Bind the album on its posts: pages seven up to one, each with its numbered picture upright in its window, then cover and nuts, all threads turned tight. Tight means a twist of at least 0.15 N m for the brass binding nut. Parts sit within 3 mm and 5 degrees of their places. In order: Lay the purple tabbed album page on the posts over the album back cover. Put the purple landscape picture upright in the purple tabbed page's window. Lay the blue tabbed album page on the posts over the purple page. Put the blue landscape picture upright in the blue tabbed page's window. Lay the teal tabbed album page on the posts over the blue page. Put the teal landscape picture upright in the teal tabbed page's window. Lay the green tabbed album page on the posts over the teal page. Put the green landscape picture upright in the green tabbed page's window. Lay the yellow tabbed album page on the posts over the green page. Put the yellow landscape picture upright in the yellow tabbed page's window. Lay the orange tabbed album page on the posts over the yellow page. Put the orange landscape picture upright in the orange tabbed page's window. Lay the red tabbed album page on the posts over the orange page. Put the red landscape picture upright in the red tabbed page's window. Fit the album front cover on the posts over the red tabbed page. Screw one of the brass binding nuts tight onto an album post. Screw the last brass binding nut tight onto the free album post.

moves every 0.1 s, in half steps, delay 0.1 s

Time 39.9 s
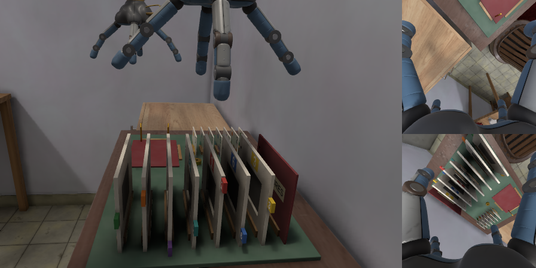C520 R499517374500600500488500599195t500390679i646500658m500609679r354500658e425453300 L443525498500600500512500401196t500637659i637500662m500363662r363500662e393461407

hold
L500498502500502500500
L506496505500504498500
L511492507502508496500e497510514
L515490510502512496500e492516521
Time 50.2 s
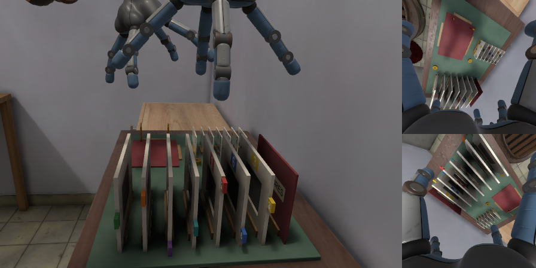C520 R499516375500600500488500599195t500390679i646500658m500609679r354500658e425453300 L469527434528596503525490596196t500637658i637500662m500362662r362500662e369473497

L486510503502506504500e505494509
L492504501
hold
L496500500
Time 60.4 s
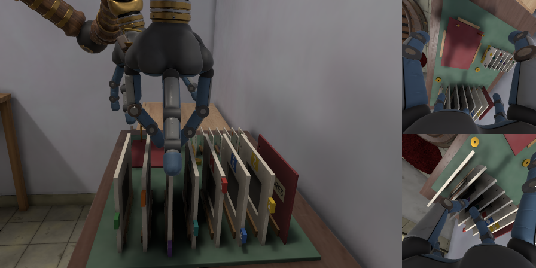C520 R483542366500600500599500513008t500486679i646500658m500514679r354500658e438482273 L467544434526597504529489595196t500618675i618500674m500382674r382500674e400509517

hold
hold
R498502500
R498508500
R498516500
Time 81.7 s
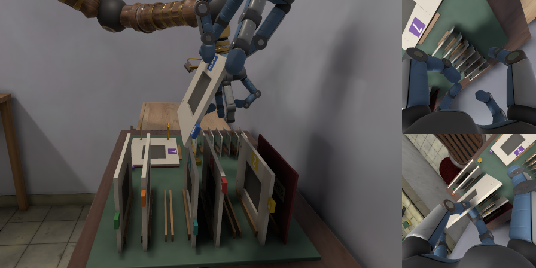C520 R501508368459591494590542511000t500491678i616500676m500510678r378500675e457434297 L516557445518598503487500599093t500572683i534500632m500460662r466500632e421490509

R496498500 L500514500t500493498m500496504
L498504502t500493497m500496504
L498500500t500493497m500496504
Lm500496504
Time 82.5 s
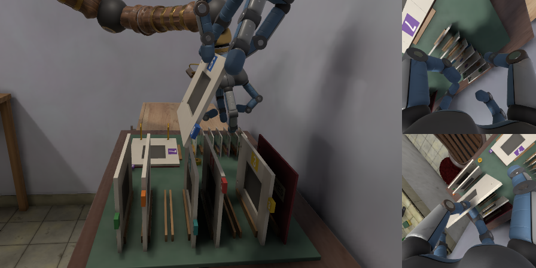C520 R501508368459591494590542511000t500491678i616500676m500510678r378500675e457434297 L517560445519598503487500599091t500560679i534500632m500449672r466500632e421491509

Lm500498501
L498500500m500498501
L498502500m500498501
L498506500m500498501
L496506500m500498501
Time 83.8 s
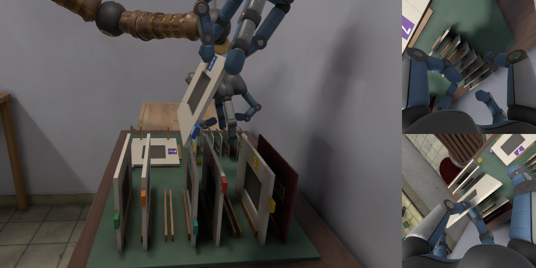C520 R501508368459591494590542511000t500491678i616500676m500510678r378500675e457434297 L517566445519598503487500599098t500560679i534500632m500442676r466500632e420494507

L498502500m500498501
hold
Lm500498501
hold
Lt500494500m500502501
hold
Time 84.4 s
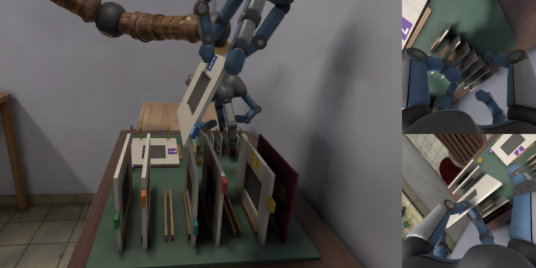C520 R501508368459591494590542511000t500491678i616500676m500510678r378500675e457434297 L517567445519598503487500599101t500560679i534500632m500440678r466500632e420494507

Lt500494500
Lt500497500m500502501
Lt500498500m500502501
Lm500502501
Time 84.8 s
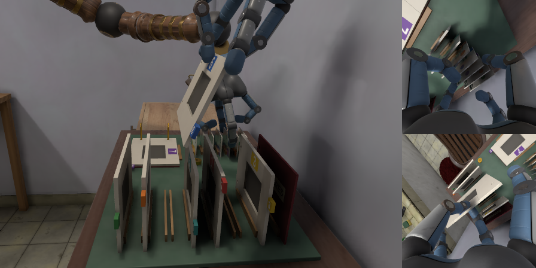C520 R501508368459591494590542511000t500491678i616500676m500510678r378500675e457434297 L517567445519598503487500599091t500553679i534500632m500442679r466500632e420494507

Lm500503500
Lm500504500
Lm500504500
Lm500504500
Lm499504500
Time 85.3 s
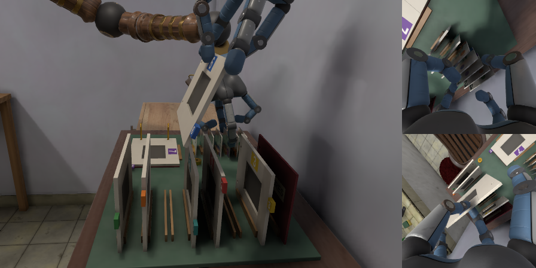C520 R501508368459591494590542511000t500491678i616500676m500510678r378500675e457434297 L517567445519598503487500599086t500553679i534500632m500447680r466500632e420494507

Lm499504500
Lt500498499
L498494500
L498488500t500497498
L498472500t500497499
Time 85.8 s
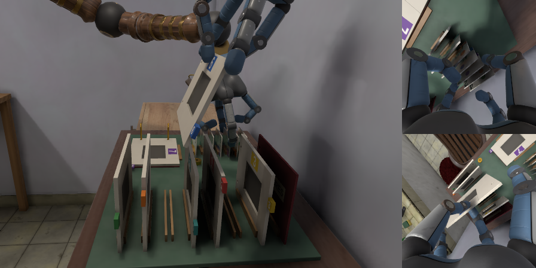C520 R501508368459591494590542511000t500491678i616500676m500510678r378500675e457434297 L517566445519598503487500599086t500553679i534500632m500448680r466500632e420494507

L498452502t500496499
L492436501500500502500e514468505
L480428498500500504500e513464509
L460438496499500508500
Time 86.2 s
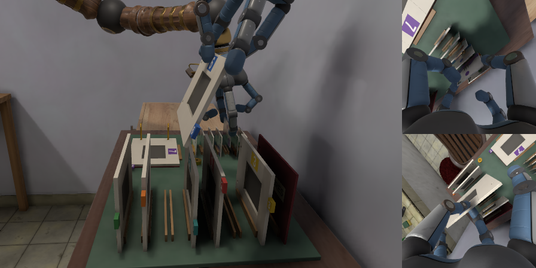C520 R501508368459591494590542511000t500491678i616500676m500510678r378500675e457434297 L516556445518598503487500599085t500552678i534500632m499447680r466500632e421488510

L436460493499500514500
L416482491498500518500
L405496488498500520500
L401508484498500524500e487516505
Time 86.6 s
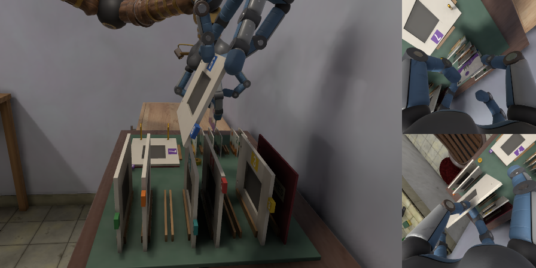C520 R501508368459591494590542511000t500491678i616500676m500510678r378500675e457434297 L501548443509600501487500599085t500552678i534500632m499447680r466500632e418490514

L404520478497500528500e494512499
L408530474497500530500e502498498
L411536471497500532500e507496495
L420538474497500528500e511488493
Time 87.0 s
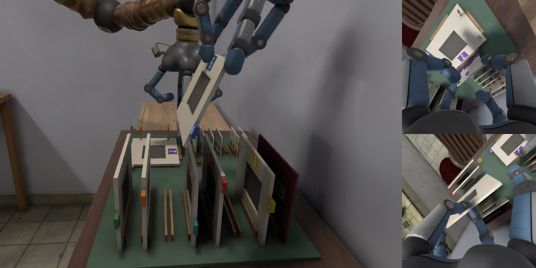C520 R501508368459591494590542511000t500491678i616500676m500510678r378500675e457434297 L480553438490599499487500599085t500552678i534500632m499447680r466500632e416490515

L434538477498500524500e509496491
L453532485498500518500e503510486
L473526491e501516486
L490516497500500504500
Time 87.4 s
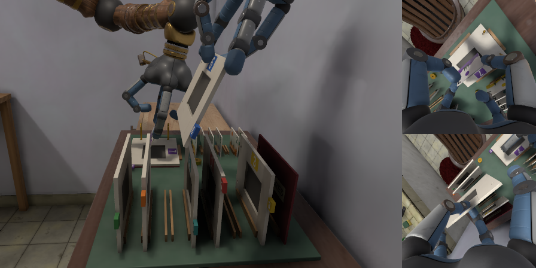C520 R501508368459591494590542511000t500491678i616500676m500510678r378500675e457434297 L468560433475597497487499599085t500552678i534500632m499447680r466500632e416491514

L496508500
L498504500
hold
hold
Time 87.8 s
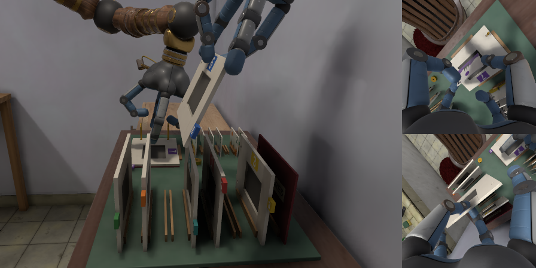C520 R501508368459591494590542511000t500491678i616500676m500510678r378500675e457434297 L467563433474597497487499599085t500552678i534500632m499447680r466500632e416492514

hold
L496502502496500502500
L496508504492500503500
L495514506491500505500
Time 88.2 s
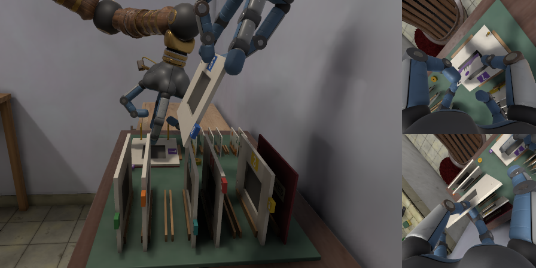C520 R501508368459591494590542511000t500491678i616500676m500510678r378500675e457434297 L467563433473596494487502599085t500552678i534500632m499447680r466500632e415493515

L495514506492500503500
L495510506496500502500
L498504504
L500502500502500496500
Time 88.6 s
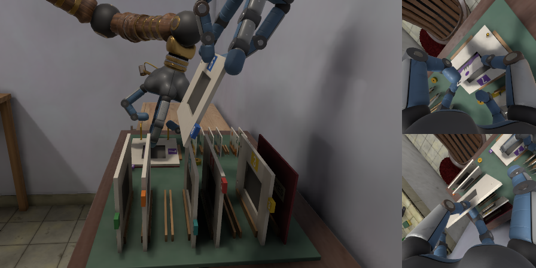C520 R501508368459591494590542511000t500491678i616500676m500510678r378500675e457434297 L466566435471595491487506599085t500552678i534500632m499447680r466500632e413495515

L502504498507500493500
L504508496509500489500
L508510497507500487500
L506514499506500484500
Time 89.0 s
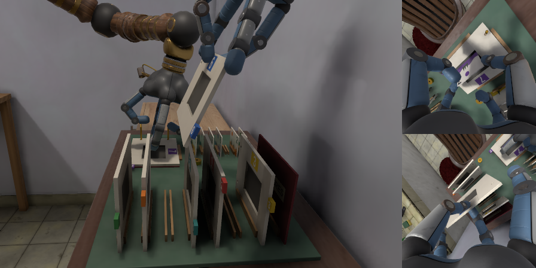C520 R501508368459591494590542511000t500491678i616500676m500510678r378500675e457434297 L468568434478597496487501599085t500551678i534500632m499447680r466500632e414495515

L504518498504500482500
L502520498502500482500
L502518500502500482500
L500514500501500486500e493502507
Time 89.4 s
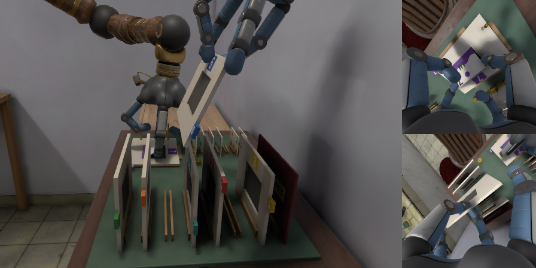C520 R501508368459591494590542511000t500491678i616500676m500510678r378500675e457434297 L470572434491600499488500599085t500551678i534500632m499447680r466500632e411497517

L498508500501500492500
L498504500500500496500
Lt500501501
Lt500502502
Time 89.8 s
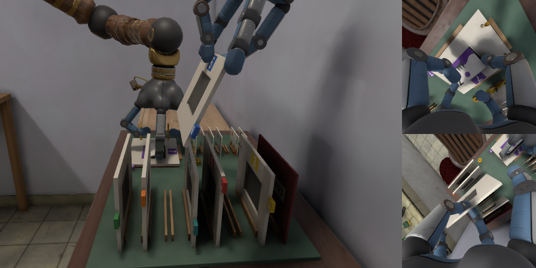C520 R501508368459591494590542511000t500491678i616500676m500510678r378500675e457434297 L470574434495600499488501599085t500552679i534500632m500448680r466500632e410497518

hold
hold
Lt500507500m500496500
Lt500505500
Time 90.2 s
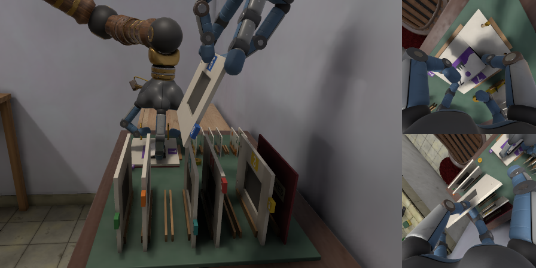C520 R501508368459591494590542511000t500491678i616500676m500510678r378500675e457434297 L470574434495600499488500599087t500555680i534500632m500448680r466500632e411497518

Lt500505499m500495500
Lt500504499m500494501
Lt500504499m500494501
Lt500503500
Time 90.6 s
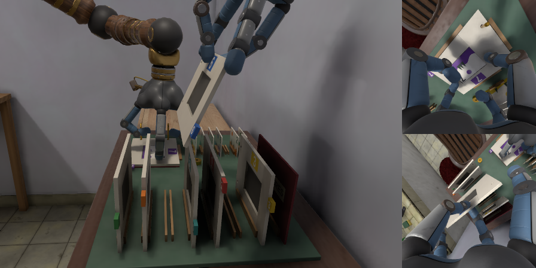C520 R501508368459591494590542511000t500491678i616500676m500510678r378500675e457434297 L470574434495600499487501599096t500561679i534500632m500445679r466500632e410497518

Lt500500501m500494501
Lm500494501
Lt500499500
Lm500494501
hold
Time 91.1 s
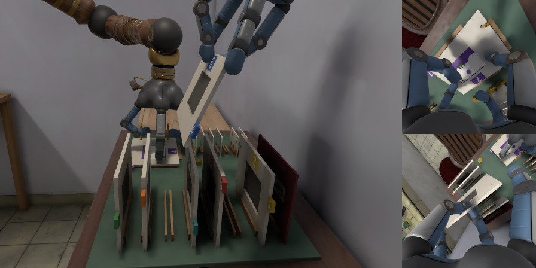C520 R501508368459591494590542511000t500491678i616500676m500510678r378500675e457434297 L470574434495600499487501599100t500561679i534500632m500442680r466500632e410497518

Lm499494501
L498498500
L498492500m499494501
L496482500502502498500m500496501
L496466500503510488500m501501499
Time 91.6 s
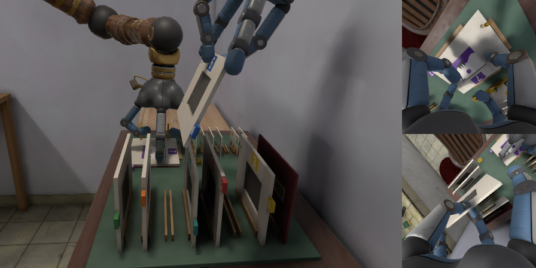C520 R501508368459591494590542511000t500491678i616500676m500510678r378500675e457434297 L470572434495600499488500599106t500561679i534500632m499436681r466500632e411496518

L494452499504520480500t500499500
L488448497507530471500
L481452492510538461500
L467460485514540457500m500500499
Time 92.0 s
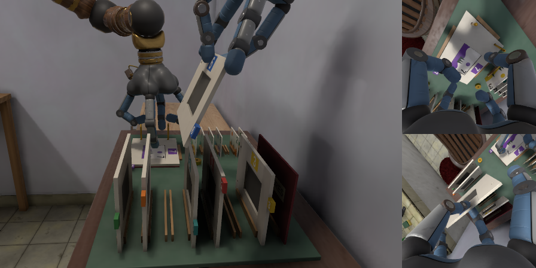C520 R501508368459591494590542511000t500491678i616500676m500510678r378500675e457434297 L469562433518598503509495599103t500560679i534500632m500438680r466500632e409490524

L454466477519540456500
L445474470521536454500e518472498
L443480468520532458500
L453484473515526467500
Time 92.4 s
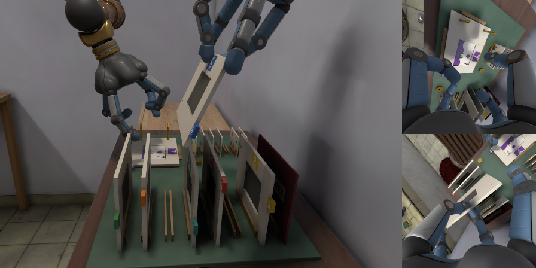C520 R501508368459591494590542511000t500491678i616500676m500510678r378500675e457435297 L459555428551586508531473591103t500560679i534500632m500438679r466500632e412484524

L468488483510518477500
L483494492505510486500
hold
L498498500502500500500
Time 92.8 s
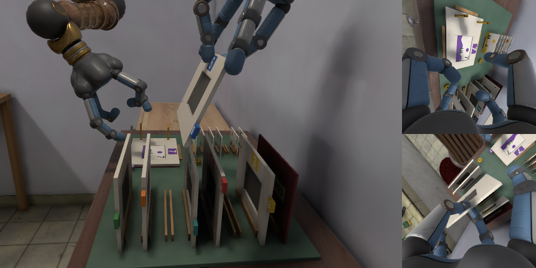C520 R501508368459591494590542511000t500491678i616500676m500510678r378500675e457435297 L456553425561579507536464586103t500560679i534500632m500438679r466500632e414483522

hold
L498500500500500500500
hold
Li500500501m500499500r500500501
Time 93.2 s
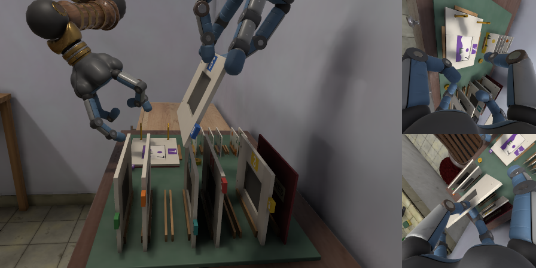C520 R501508368459591494590542511000t500491678i616500676m500510678r378500675e457435297 L456553425561579508536464586103t500560679i534500632m500438679r466500632e415483522

Lt500512501i508500514m500488501r493500514
Lt500537499i537500536m500463499r463500536
L498498500t500558490i579500535m500442491r421500535
Lt500559481i590500513m500441483r409500513
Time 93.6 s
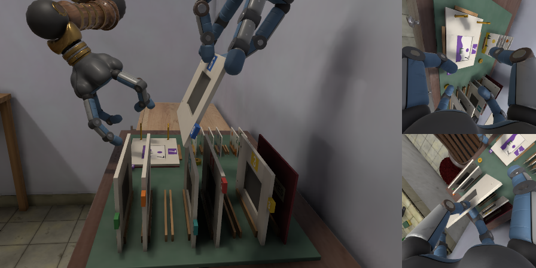C520 R501508368459591494590542511000t500491678i616500676m500510678r378500675e457435297 L456553425561579508536464586174t500597678i571500669m500404679r430500669e415483522

Lt500539482i563500495m500458483r436500495
Li532500489r467500489
Lt500511493i512500494r488500494
Lt500507494
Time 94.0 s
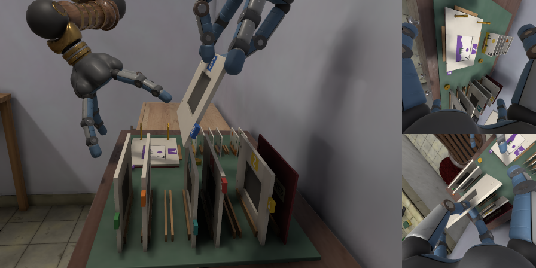C520 R501508368459591494590542511000t500491678i616500676m500510678r378500675e457435297 L456553425561579508536464586196t500636662i637500663m500362662r363500663e415483522

Lt500501497
L498492496500500498500t500485511i494500502m500506502r506500502
L501480490502502496500i488500506m500512506r512500506
L506460481505504492500i488500507m500512507r513500508
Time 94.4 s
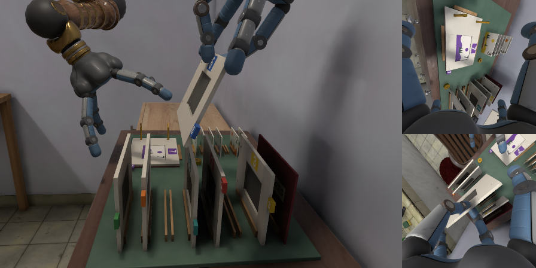C520 R501508368459591494590542511000t500491678i616500676m500510678r378500675e457435297 L456551424562578508536463586196t500626668i632500665m500368665r368500665e416482521

R496498502 L511436467507504489500t500492506i488500508m500512508r512500508
R494498516 L512418457507506487500t500500501i494500504m500507504r506500504
R492500537500500502500 L515410453508506485500t500499501i494500504m500506504r506500504
R487500563 L517406453510506485500t500498501i495500503m500504503r505500503
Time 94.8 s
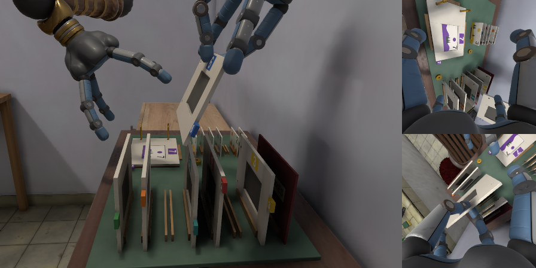C520 R500508372458591494590542511000t500491678i616500676m500510678r378500675e458435300 L460535416569572509536455582196t500621672i622500671m500379672r379500672e425476512

R485500589e519510568 L517406453510508483500t500494502i489500505m500510505r510500505
R483502603e520508580 L520418458508506481500t500499500i499500501m500501501r501500501
R481502609500500502500e519508592 L532440467508504479500t500496501i494500503m500507503r506500503
R482502601e515514588 L545470476507504475500t500486505i479500507m500523507r522500507
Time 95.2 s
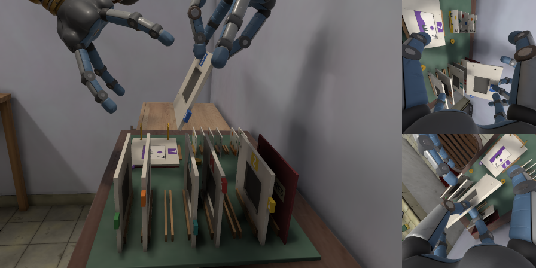C520 R497509393457590494589544511000t500491678i616500676m500510678r378500675e461436316 L466517407578561511533445577196t500617674i616500675m500384675r384500675e435467499

R485502585502500500500e511516573 L557504490505502470500t500502499i501500500m500499500r499500500
R488500561502500500500e506508557 L564524499503502472500t500502501i505500499m500495499r495500499
R493498533 L562530500502502478500t500508498i513500495m500486495r486500495
R495498514 L552526503501500486500t500503499r494500497e500498502
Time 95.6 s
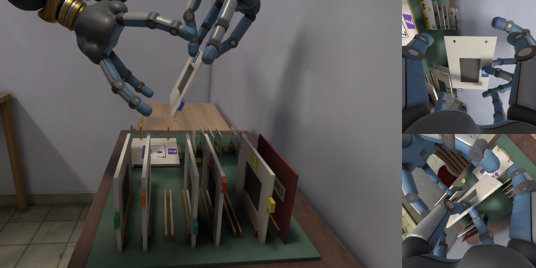C520 R494509407456590494589544511000t500491678i616500676m500510678r378500675e462438328 L480520406589545512522437574196t500616676i614500676m500386676r386500676e437465496

L540520504
L526514503
L512508501
L504502500
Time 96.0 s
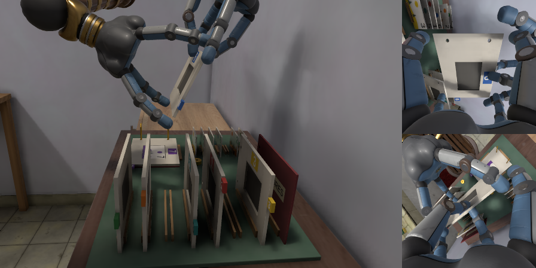C520 R494509408456590494589544511000t500491678i616500676m500510678r377500675e462438328 L487523407590542512520436574196t500618674i617500674m500383675r383500675e437465497

Lr498499499
hold
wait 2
L496498498t500497502i498500501m500503502r501500501
L494498497t500491505i493500504m500508504r507500504
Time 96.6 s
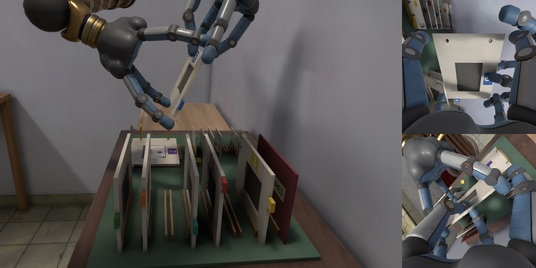C520 R494509408456590494589544511000t500491678i616500676m500510678r377500675e462438328 L487523407590542512520436574196t500617675i617500674m500383675r383500675e437465497

Lt500488504i489500504m500512504r511500504
Lt500490502i489500503m500512502r512500503
Li491500501m500510501r510500501
R498498500 Lt500498500i489500500m500507500r511500500
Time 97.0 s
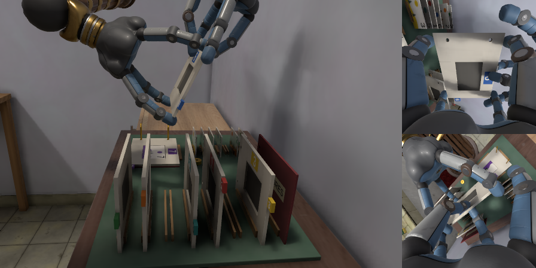C520 R494509408456590494589544511000t500491678i616500676m500510678r377500675e462438328 L487523406590543512521436574190t500605678i605500678m500396678r396500679e437465497

Lt500498500i487500500m500499500r500500501
Lt500503501i492501503m499510503r509499503
Lt500496503i485502505m499521505r519499505
Lt500489503i477502505m499529504r529499504
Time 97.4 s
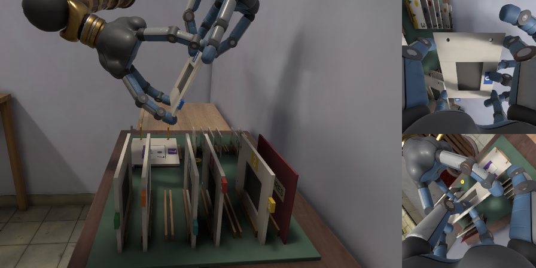C520 R494509408456590495589544511000t500491678i616500676m500510678r377500675e462438328 L487523406590543512521436574188t500607679i600499679m502399679r399501679e437465497

Lt500488503i478502504m497525504r526498504
Lt500488503m495523503
Li479503503m494523503
Li480504503r523496503
Rt500516490m500477485r495500497 Lm493522503
Rt500506497m500492496r498500499
Rt500499500m500501500r499500500
